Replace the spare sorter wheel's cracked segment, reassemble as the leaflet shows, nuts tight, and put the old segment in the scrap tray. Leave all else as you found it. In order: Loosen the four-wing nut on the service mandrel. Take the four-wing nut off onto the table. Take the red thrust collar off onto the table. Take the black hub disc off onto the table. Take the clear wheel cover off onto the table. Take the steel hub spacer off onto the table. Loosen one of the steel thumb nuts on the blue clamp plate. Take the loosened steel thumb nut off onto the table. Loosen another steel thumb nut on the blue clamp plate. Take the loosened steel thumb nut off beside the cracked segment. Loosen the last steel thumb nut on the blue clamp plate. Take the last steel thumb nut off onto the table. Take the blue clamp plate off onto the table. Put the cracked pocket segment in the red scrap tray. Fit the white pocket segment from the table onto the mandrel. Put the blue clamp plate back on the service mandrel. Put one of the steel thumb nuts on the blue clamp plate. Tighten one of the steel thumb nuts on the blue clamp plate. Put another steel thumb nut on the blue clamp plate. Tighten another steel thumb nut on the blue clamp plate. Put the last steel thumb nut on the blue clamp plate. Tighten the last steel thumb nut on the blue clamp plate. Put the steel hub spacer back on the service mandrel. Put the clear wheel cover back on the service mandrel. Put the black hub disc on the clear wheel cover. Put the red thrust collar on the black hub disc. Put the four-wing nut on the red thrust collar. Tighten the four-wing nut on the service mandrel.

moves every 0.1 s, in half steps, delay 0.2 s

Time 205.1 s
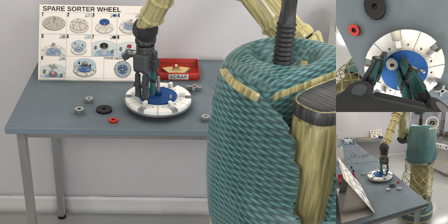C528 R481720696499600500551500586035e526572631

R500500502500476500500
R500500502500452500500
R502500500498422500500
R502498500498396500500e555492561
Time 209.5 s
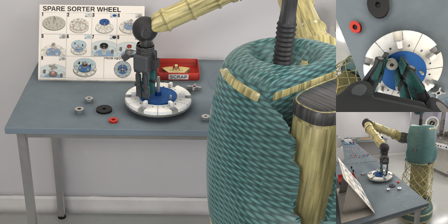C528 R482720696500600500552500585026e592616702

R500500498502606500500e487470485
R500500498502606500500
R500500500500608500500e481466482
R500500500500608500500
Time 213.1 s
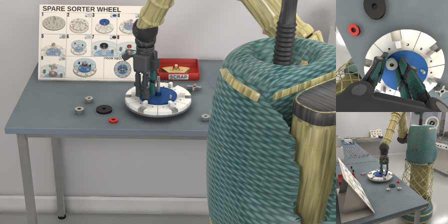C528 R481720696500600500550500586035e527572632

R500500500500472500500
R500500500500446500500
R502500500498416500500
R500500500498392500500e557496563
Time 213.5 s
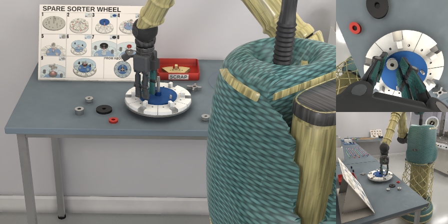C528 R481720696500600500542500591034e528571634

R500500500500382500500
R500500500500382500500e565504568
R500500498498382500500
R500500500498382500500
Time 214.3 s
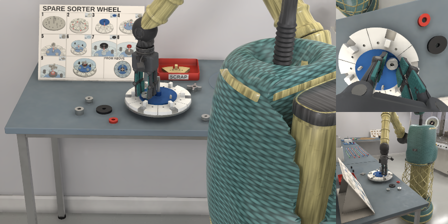C528 R482720696500600500407500536034e552573659

R498500498498382500500
R500500500498382500500
R500500500498382500500e553544557
R500500500498382500500
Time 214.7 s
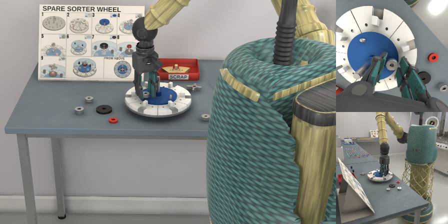C528 R481720695500600500413500450034e565580674

R500500500500384500500e548548550
R500500498500386502500
R500500498498386500500
R500500498498388500500e531546535
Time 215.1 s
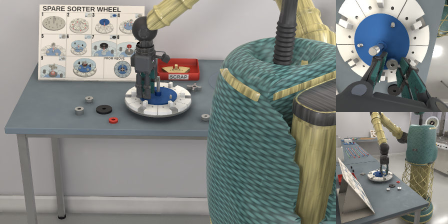C528 R482720696500600500483500401034e576590685

R498500500500390500500
R500502500500392500500e528544528
R500500498498392500500
R500500500498392500500e524540524
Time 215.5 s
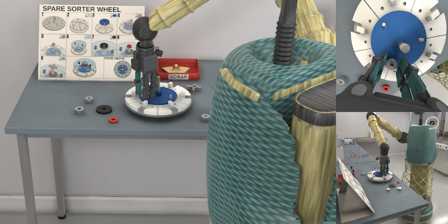C528 R482720696500600500563500422034e583599692

R498500500500392500500
R498500498500392500500e518536520
R500500496498394500500
R500500500498396500500e517536517
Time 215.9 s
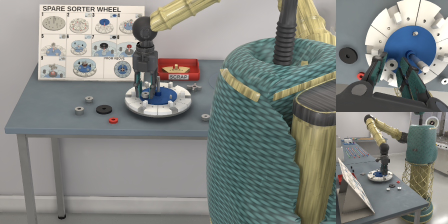C528 R482720696500600500600500492034e588607697

R500500500500396500500
R500500500500396500500e513528513
R498500498500398500500
R500500500498410500500e511524509
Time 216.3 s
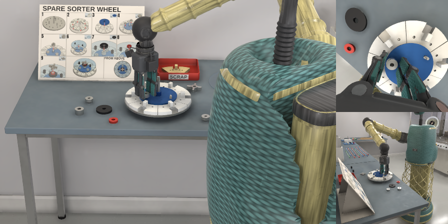C528 R482720696500600500576500565034e591614701

R500500498498426500465
R500500500500456500500
R498498500500482500500
hold
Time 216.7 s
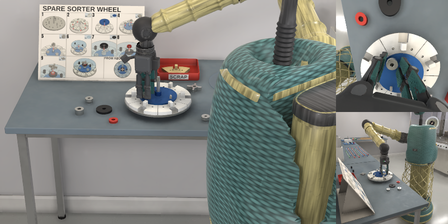C528 R482720696500600500520500598034e593619703

hold
R500500498500518500500
R500500498500542500500e500494498
R500500498500568500500
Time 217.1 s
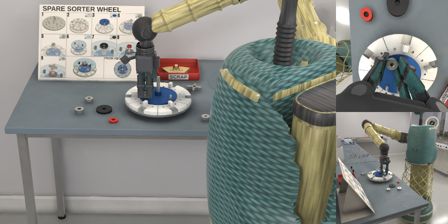C528 R482720696500600500512500599026e593620703

R500500498502590500500e493480493
R500500498502600500500
R500500498502604500500e489470487
R500500500502606500500
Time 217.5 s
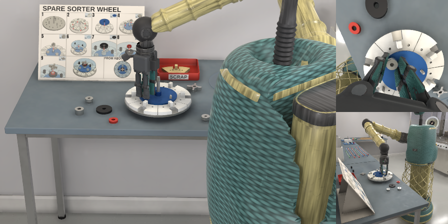C528 R482720696500600500555500583026e592617702

R500500500502604500500e485470485
R500500500502604498500
R500500500500608498500e481466482
R500500500500608498500
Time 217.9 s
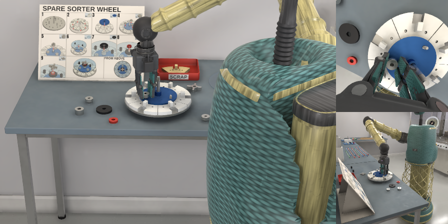C528 R482720696499600500598501520026e590610699

R500500500502608498500e478464478
R500500500502610498500
R500500500500610498500e472460474
R500500500500610498500
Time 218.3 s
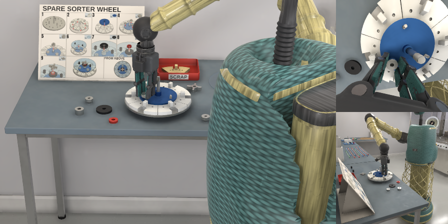C528 R482720696499600500582500443026e586603695

R500500500500612498500e467456467
R500500500500612498500
R500500500502614498500e461456459
R500500498502616498500
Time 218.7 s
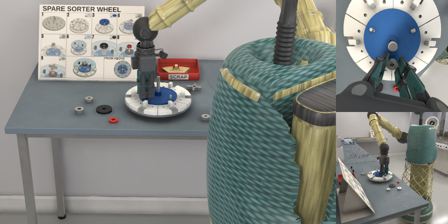C528 R482720696499600500514500401026e580594689

R500500500502614498500
R500500498500614498500e448454448
R500500498502614498500
R500500498502614498500e443462441
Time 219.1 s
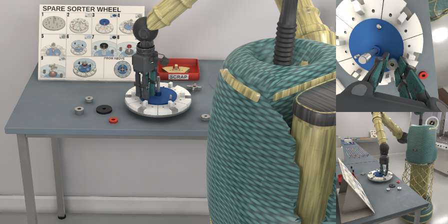C528 R482720696499600500434499425026e571584679

R500500498500614498500
R500500498500614498500
R500500500500614496500e435474434
R500500500502614496500
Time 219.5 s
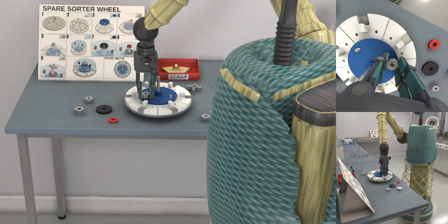C528 R482720696499600499400499501026e560576668

R500500500502614496500e435482432
R500500500500614496500
R500500500500606498500
R500500500502598498500
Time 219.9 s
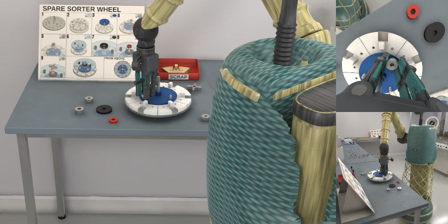C528 R482720696499600500435500576026e547571654

R500500500502588498500e450500446
R500500500502576498500
R500500500500564498500
R500500500500554498500
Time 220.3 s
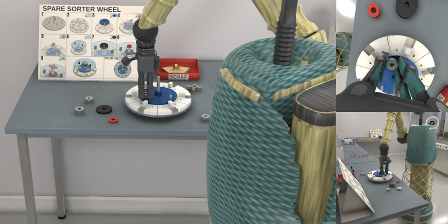C528 R481720696499600500502500600026e536570642

R500500500502544500500
R500500500502536500500
R500500500500524500500
Re496500496
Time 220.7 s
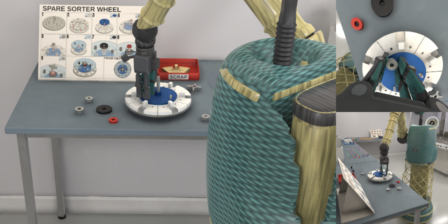C528 R481720696500600500541500591026e530571635

hold
hold
R500500500500504500510
R500500500500504500508
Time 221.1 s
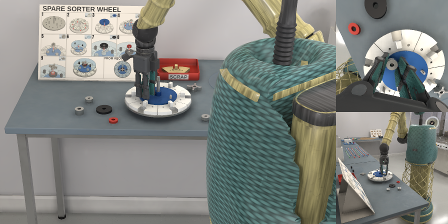C528 R481720696500600500548500587026e529571634

hold
hold
hold
hold
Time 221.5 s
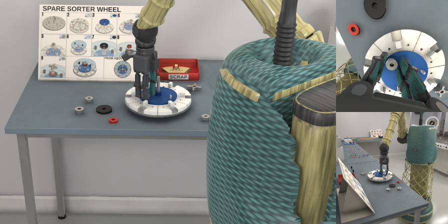C528 R481720696500600500550501587035e528572634

R500484500500496500500
R500466500500486500500
R500444498500462500500e540466499
R502428498500436500500e561458509
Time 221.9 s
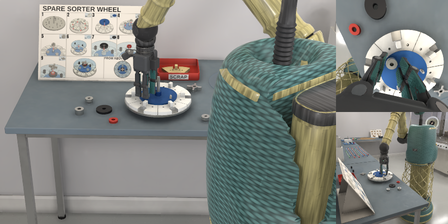C528 R481718696500600500548501588035e529571634

R510418499500416500500e583452517
R523420494500406500510e596452524
R552446482498400500500e608456533
R579476472498400500500e615464542
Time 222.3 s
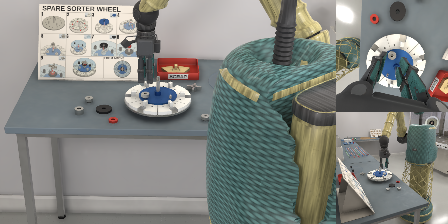C528 R483703695500600500499500600035e541562635

R595494468498400500500e621472544
R599498468498402500500e625478543
R601498466498402500500e627486541
R601500464500400498500e631494539
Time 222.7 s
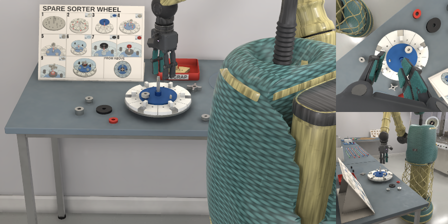C528 R500698690499600500431499572045e566554642

R599502464500400498500
R595506468498402498500
R585520471498400498500e612526548
R566538477498400498500e590540558
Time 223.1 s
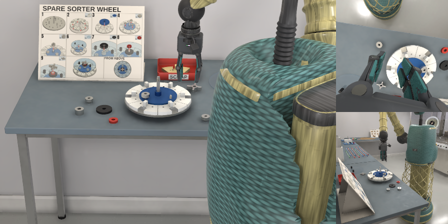C528 R522698682499600501400499505045e594552650

R543564486498400498500e550556568
R523582492498402498500e518564576
R506588495500410498500e496566576
R500582498500422500500e483560565
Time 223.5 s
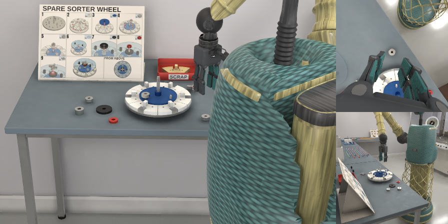C528 R534708678500600500424500436045e613560662

R500564500500450500500e478542542
R500544498500474500500
R500526498500490500500
R500514498
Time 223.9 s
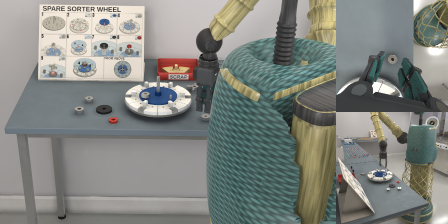C528 R535724678500600500463500407045e610573676

R498504500
hold
hold
hold
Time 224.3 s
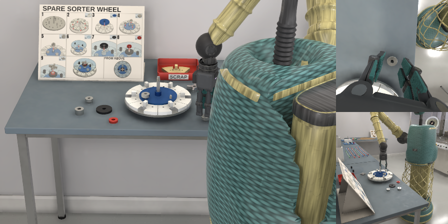C528 R535727678500600500465500406045e608575678

R502500500
hold
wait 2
R500510498
R502520496
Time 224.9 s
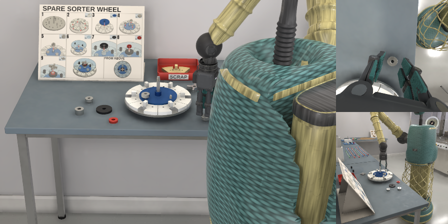C528 R535727678500600500465500406045e608574678

R502524496
R500520498
R500512500
R500504500
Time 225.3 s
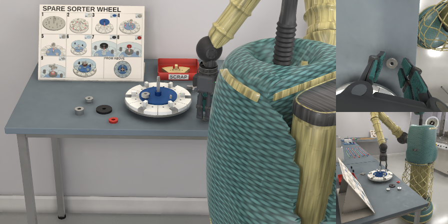C528 R535730677500600500465500406045e605575678

hold
R500498498500500500460
R498498500500500500460
R498500500500500500460
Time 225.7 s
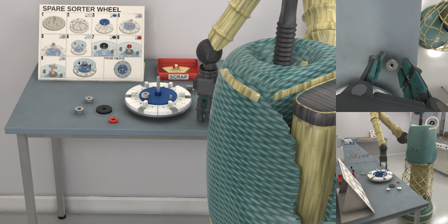C528 R535732677500600500465500406045e603576679

R500500500500500500469
hold
hold
R500486498500492500500e518498500
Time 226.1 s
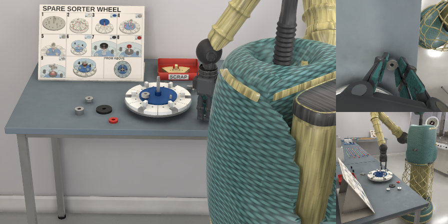C528 R535732678500600500465500406027e603576679

R500468500500480500500e540496499
R500446500500452500500e568502500
R500432500500424500500e588510503
R498424500500408500500e596518504
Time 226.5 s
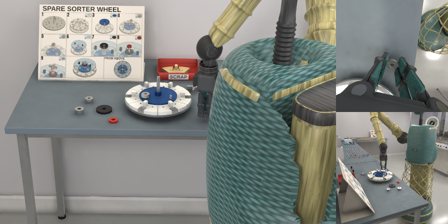C528 R535727678500600500476500403027e607575679

R498422500498402500500e590522503
R498424500498400500500e580526503
R496426502500400500500e568526504
R487434507500400498500e547530510
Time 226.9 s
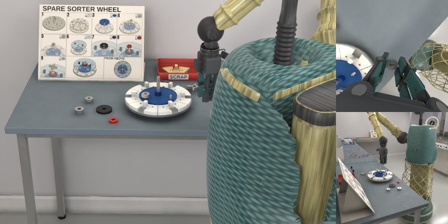C528 R535711678500600500543500410026e627579679

R477446512500398498500e525532516
R462464521498400500500e500532524
R449476528498400500500e479532530
R441490533500400500500e461536535
